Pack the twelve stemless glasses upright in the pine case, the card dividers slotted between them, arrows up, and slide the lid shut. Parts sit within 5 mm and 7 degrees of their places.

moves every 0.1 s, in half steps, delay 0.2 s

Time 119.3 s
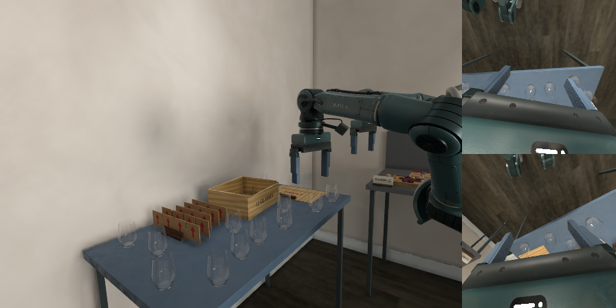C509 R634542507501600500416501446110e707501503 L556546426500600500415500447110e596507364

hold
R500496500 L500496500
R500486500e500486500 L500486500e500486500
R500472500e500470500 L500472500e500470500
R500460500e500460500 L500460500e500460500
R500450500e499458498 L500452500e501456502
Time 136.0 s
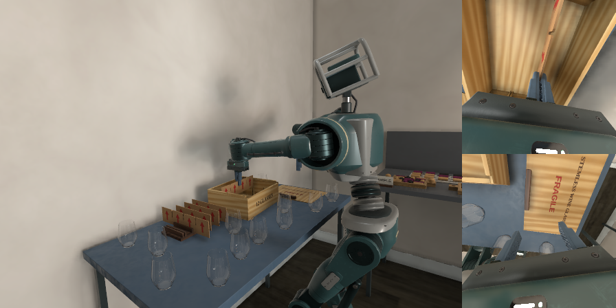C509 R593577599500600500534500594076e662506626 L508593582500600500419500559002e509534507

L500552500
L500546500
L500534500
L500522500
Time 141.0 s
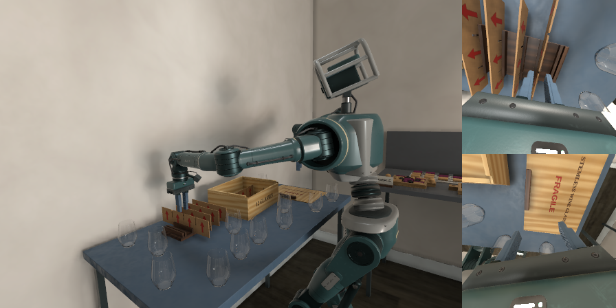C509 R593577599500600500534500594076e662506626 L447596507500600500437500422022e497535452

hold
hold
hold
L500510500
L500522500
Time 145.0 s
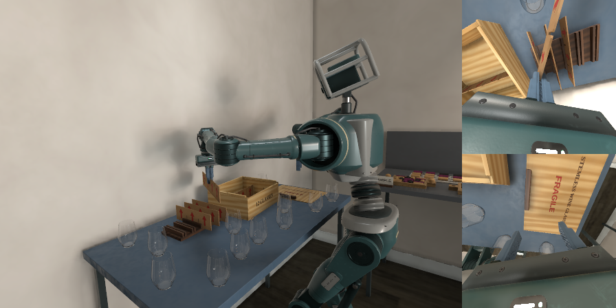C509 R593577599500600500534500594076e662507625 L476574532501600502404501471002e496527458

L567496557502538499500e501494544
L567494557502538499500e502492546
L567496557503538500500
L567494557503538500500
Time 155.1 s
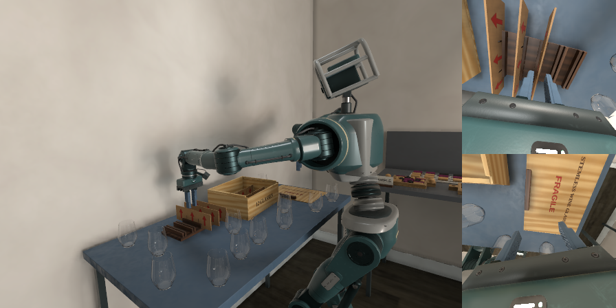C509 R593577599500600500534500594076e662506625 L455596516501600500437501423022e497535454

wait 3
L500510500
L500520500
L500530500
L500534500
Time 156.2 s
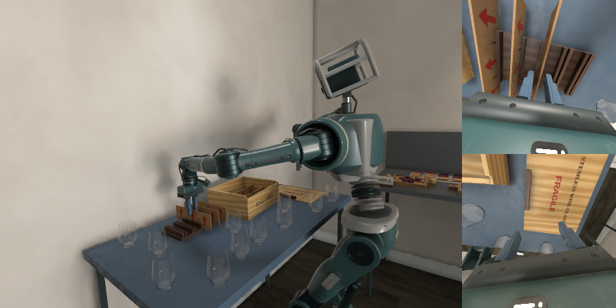C509 R593577599500600500534500594076e662506626 L455604516501600500436501423022e497538455

L500500500498498501478
hold
L500500500500500500500
hold
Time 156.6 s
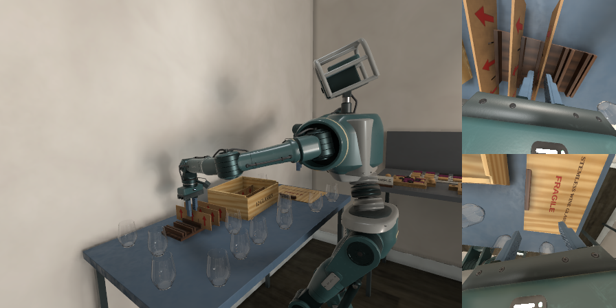C509 R593577599500600500534500594076e662506626 L455605516500600500437500422022e497538455

hold
hold
hold
hold
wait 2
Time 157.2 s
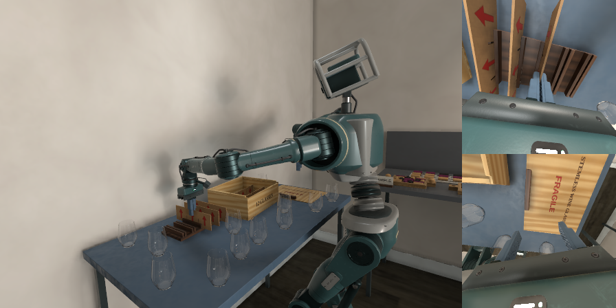C509 R593577599500600500534500594076e662506626 L455605516500600500437500422002e497538455

L500496500
L500480500
L501460502
L504434505
L512414509
L525408521e497462500
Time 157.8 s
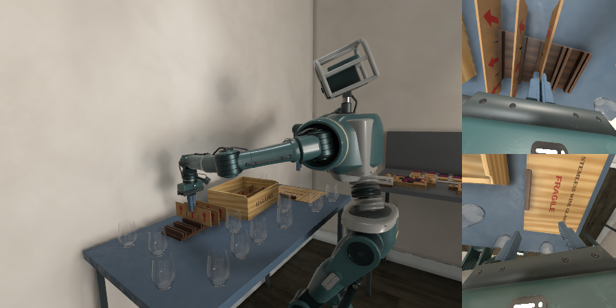C509 R593577599500600500534500594076e662506626 L455599516500600500437500422002e497537455

L541416535500498500500e496464511
L555434551e497474520
L567452560
L573470565500498500500
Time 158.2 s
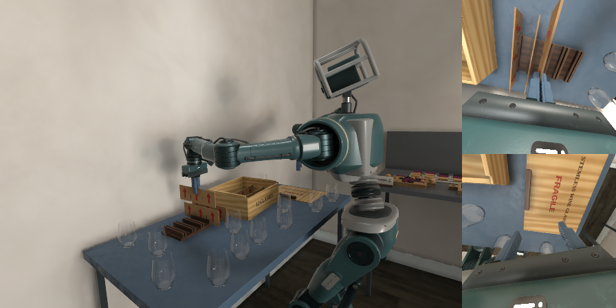C509 R593577599500600500534500594076e662506625 L461581522500600500438500422002e497530455

L576484568
L578490572502498499500
L577492570e501496552
L577494567499498498500e503490558
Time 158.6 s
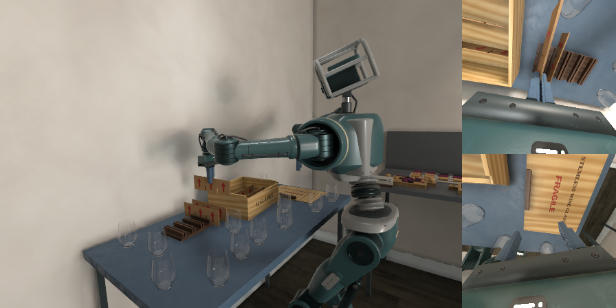C509 R593577599500600500534500594076e662506626 L477575536500600500438500421002e496528462

L576494568500496500500
L576498568
L572504564500498500500
L556512548
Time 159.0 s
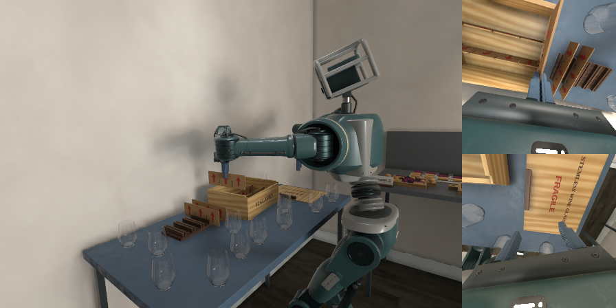C509 R593577599500600500534500594076e662507625 L494573551500600500440500420002e497526475

L537518533
L518520517
L504516505
hold
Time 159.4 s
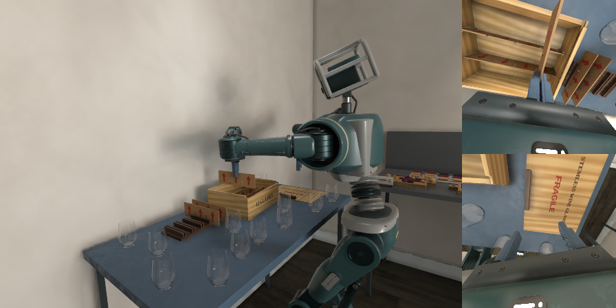C509 R593577599500600500534500594076e662506625 L505576561500600500441500419002e499528486

hold
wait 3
L499506498
L499510498
L499512498
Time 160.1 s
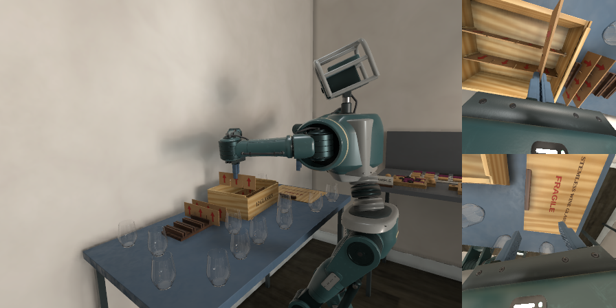C509 R593577599500600500534500594076e662507625 L505577561500600500441500419002e499529486

L499512498
L497512502
L495510504
L497514502
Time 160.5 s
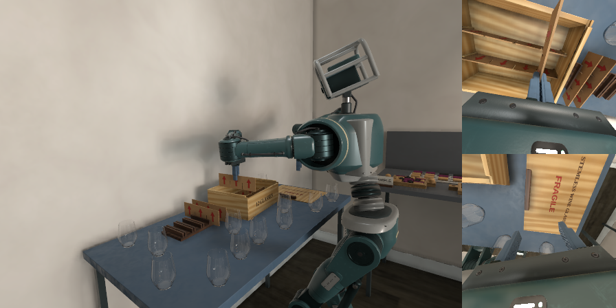C509 R593577599500600500534500594076e662507625 L505580561500600500441500419002e499530486

L498518501
L500516500
L502514499
hold
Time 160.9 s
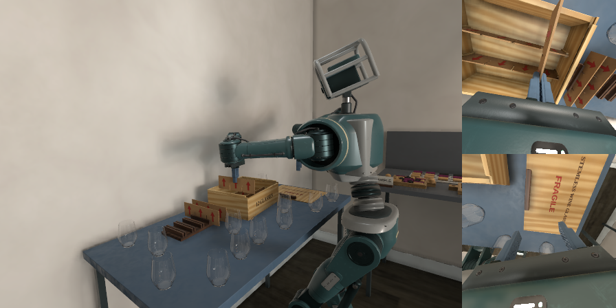C509 R593577599500600500534500594076e662507625 L504582561500600500441500419002e499532486

hold
hold
L500512500
L500524500
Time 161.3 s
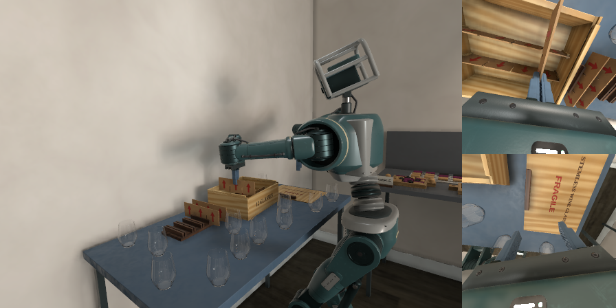C509 R593577599500600500534500594076e662507625 L504585561500600500441500419002e499533486

L500528500
L500522500e500506497
L500520500e500500500
L500522500
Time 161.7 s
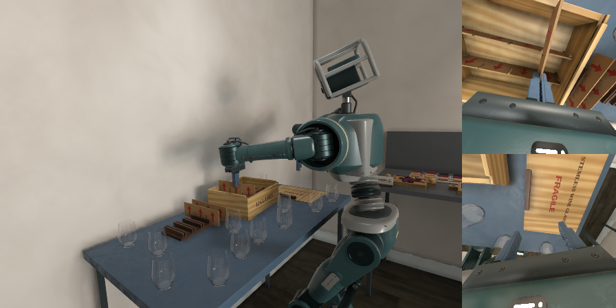C509 R593577599500600500534500594076e662507625 L504589561500600500441500419002e499535486

L500536500
L500552500
L500556500
L500550500
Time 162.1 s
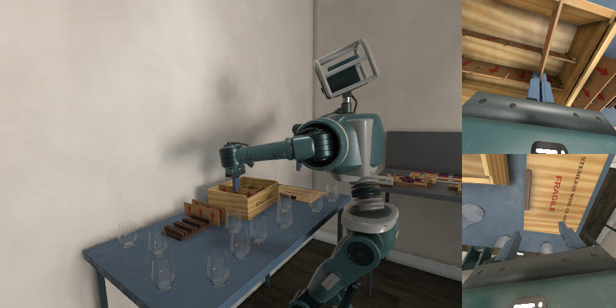C509 R593577599500600500534500594076e662506626 L504594561500600500441500419002e500536486

L500536500
L500524500
L500514500
L500506500
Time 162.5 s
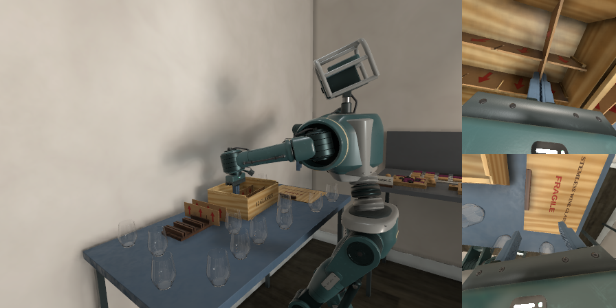C509 R593577599500600500534500594076e662506626 L504605561500600500441500419002e501541486

L500502500
hold
hold
L500502500500500500520
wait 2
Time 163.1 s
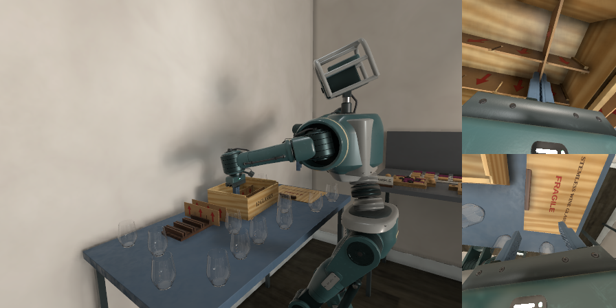C509 R593577599500600500534500594076e662506626 L504606561500600500441500419002e501542486

hold
hold
hold
L500498500
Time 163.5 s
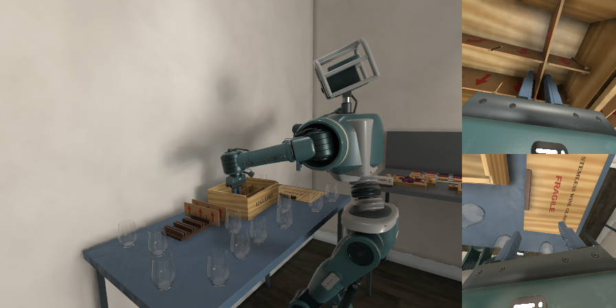C509 R593577599500600500534500594076e662506626 L504607561501600500441500419022e501542486

L500496500
L500484500
L500466500
L500442500
L502422499
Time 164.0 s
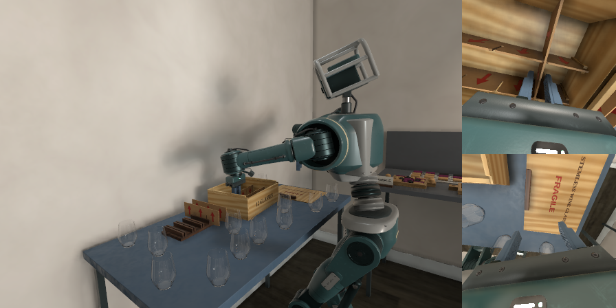C509 R593577599500600500534500594076e662506626 L504605561500600500441500419022e501542486

L492422493e492458489
L480440483
L459462465
L435478446500502500500
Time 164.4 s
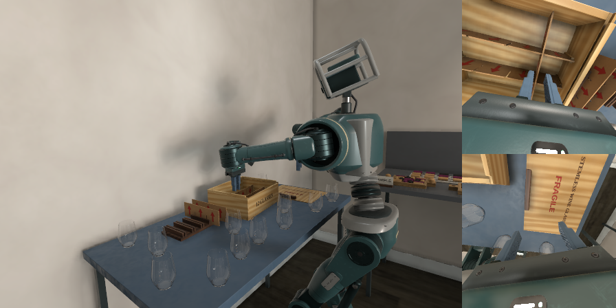C509 R593577599500600500534500594076e662506626 L504592561500600500441500419022e499535485

L419488431502504499500
L414496427
L414502427500504500500
L414506427e496496448
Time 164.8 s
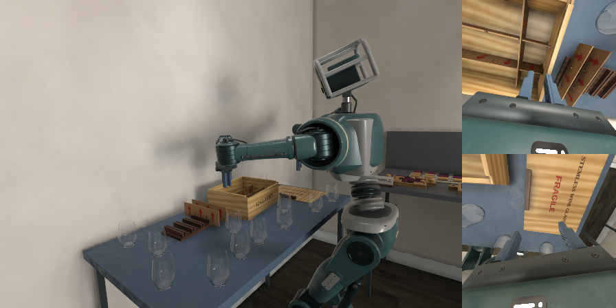C509 R593577599500600500534500594076e662506626 L491585550500600501440501420022e497532474

L416516430498502501500e500498453
L418528434498502501500e501502462
L435538446
L461544467500502500500
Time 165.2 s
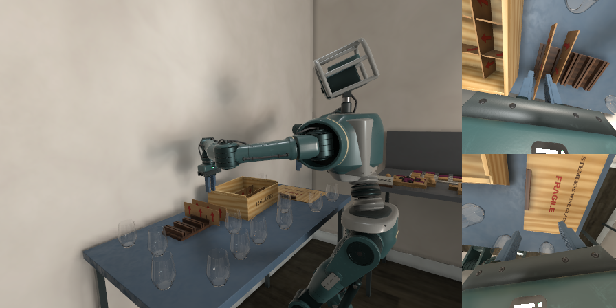C509 R593577599500600500534500594076e662506626 L473586534501600501438501422022e496532463

L481542484
L494528495
L500514500
hold
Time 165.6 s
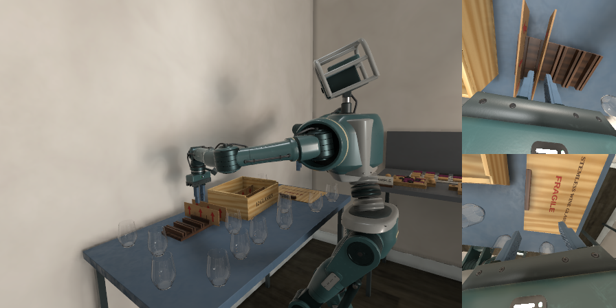C509 R593577599500600500534500594076e662507625 L463595526501600500437501422022e496535459

hold
hold
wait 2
L500510500
L500522500
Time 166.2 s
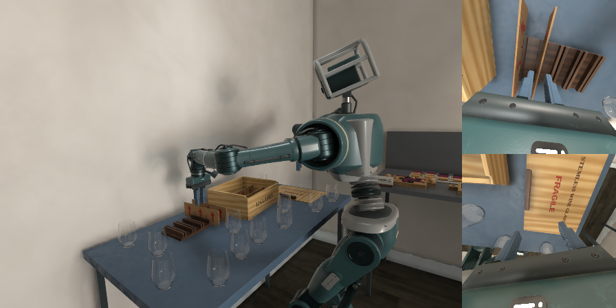C509 R593577599500600500534500594076e662507625 L463597526500600500437500422022e497535459

L500532500
L500534500
L500528500
L500520500
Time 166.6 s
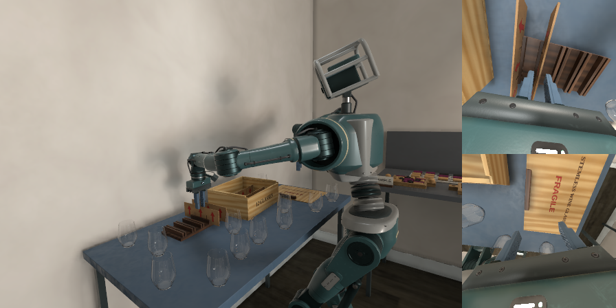C509 R593577599500600500534500594076e662506625 L463602526501600500437500422022e497537459

hold
L500502500
L500500500500500500478
hold
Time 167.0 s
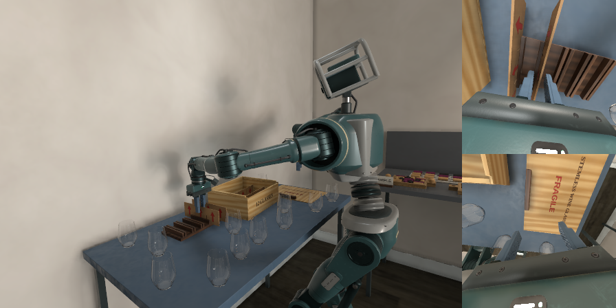C509 R593577599500600500534500594076e662506625 L463605526500600500437500422022e497539460

hold
hold
hold
hold
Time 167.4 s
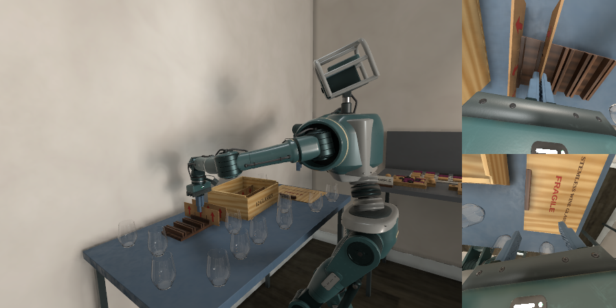C509 R593577599500600500534500594076e662506625 L463605526501600500437500422003e497539460

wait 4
L500496500
L500478500
L501454502
L506426505
L513408510e496458498
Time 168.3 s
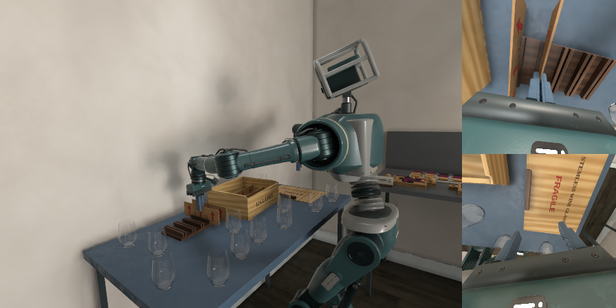C509 R593577599500600500534500594076e662507625 L463603526500600500437500422002e497538460

L526404525500498500500
L544414539
L561434555
L569454566500498500500
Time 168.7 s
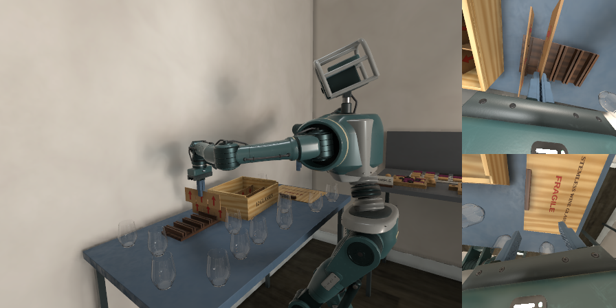C509 R593577599500600500534500594076e662507625 L465585529500600500437500422002e496531460

L576474573
L580486578500498500500e504488562
L580494575
L580496575500498500500
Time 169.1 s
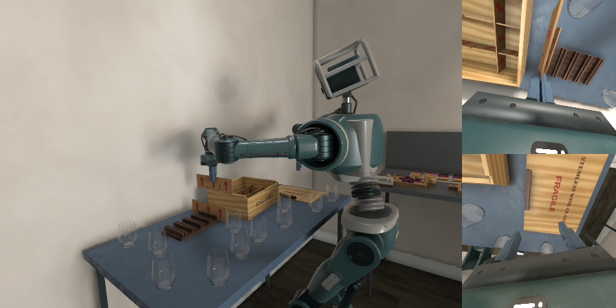C509 R593577599500600500534500594076e662507625 L480574542500600500438500421002e496527469

L582498576
L580498578502498499500
L579500576502498499500
L575504571500498500500e528496574
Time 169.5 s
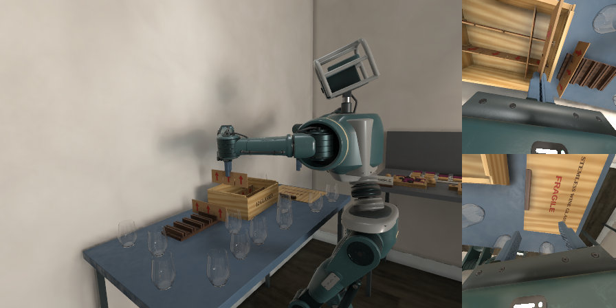C509 R593577599500600500534500594076e662506625 L497573559500600500439500420002e499526484

L559512556500498500500e525496557
L540520537
L519520518
L505514506
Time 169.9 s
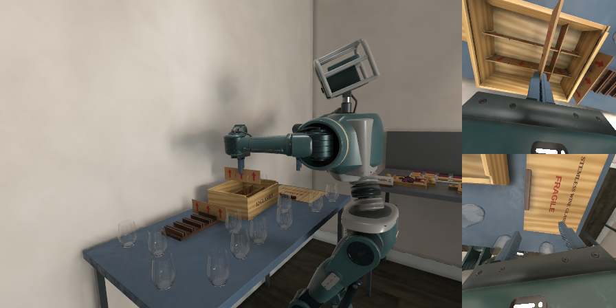C509 R593577599500600500534500594076e662506625 L513574574500600500441500419002e504526499

L500508500
hold
hold
hold
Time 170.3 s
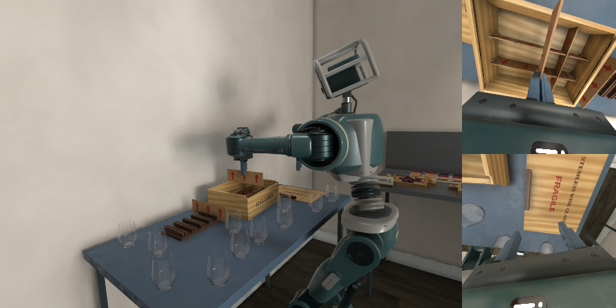C509 R593577599500600500534500594076e662506625 L516577576500600500441500419002e506528501

hold
L500506500
L500512500
L500514500
L500510500
L498510501
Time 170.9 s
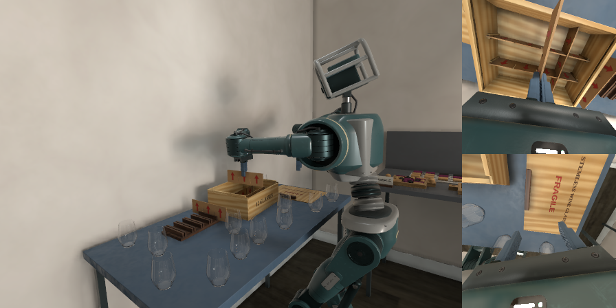C509 R593577599500600500534500594076e662506626 L516579576500600500441500419002e505528501

L495510504
L495514504
L498518501
L500518500
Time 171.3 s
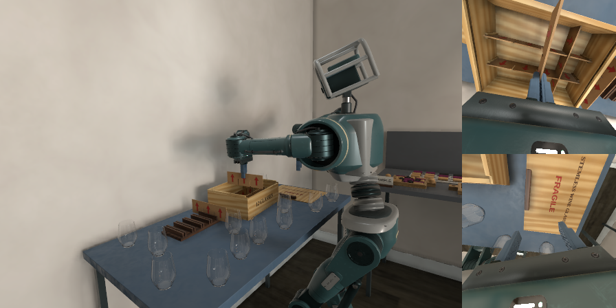C509 R593577599500600500534500594076e662506626 L515581576500600500441500419002e506530501

L502514499
L502508499
hold
hold
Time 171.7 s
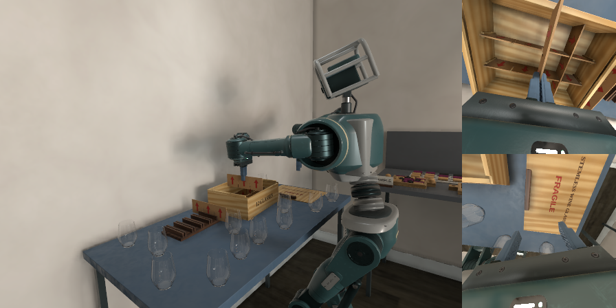C509 R593577599500600500534500594076e662506626 L515585576500600500441500419002e506531501

hold
L500512500
L500524500
L500526500
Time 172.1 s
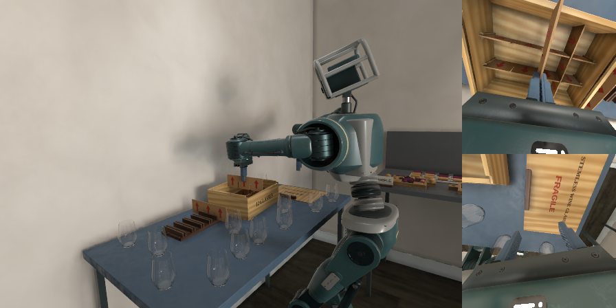C509 R593577599500600500534500594076e662506626 L515585576500600500441500419002e506532501

L500520500
L500518500
L500522500
L500538500
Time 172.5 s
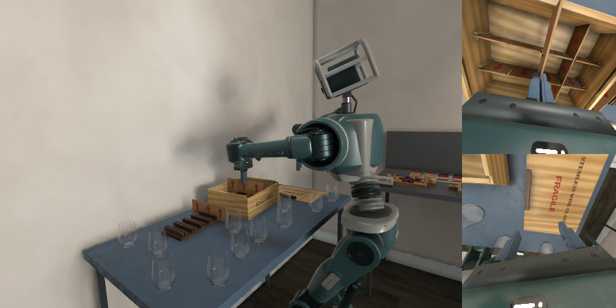C509 R593577599500600500534500594076e662506626 L515590576500600500441500419002e506534501

L500552500
L500556500
L502550499
L500536500
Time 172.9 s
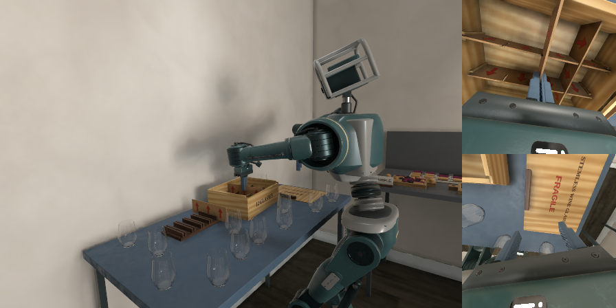C509 R593577599500600500534500594076e662506626 L515599576501600500441500419002e507538501

L500524500e502504503
L500514500
hold
L500502500
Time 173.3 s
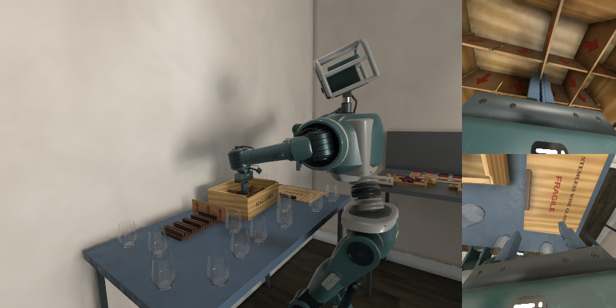C509 R593577599500600500534500594076e662506626 L515606576500600500441500419002e508542502

hold
hold
L500502500500500500520
hold
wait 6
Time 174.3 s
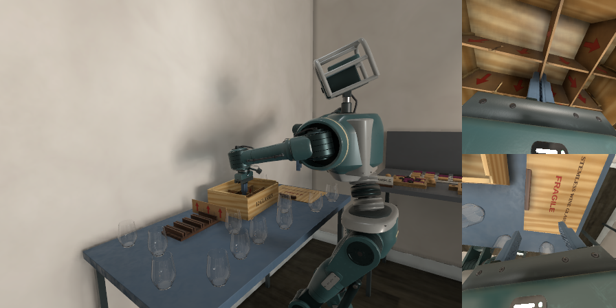C509 R593577599500600500534500594076e662506625 L515607576501600500441500419006e508542502

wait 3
L500498500
L500486500
L500466500
L500444500
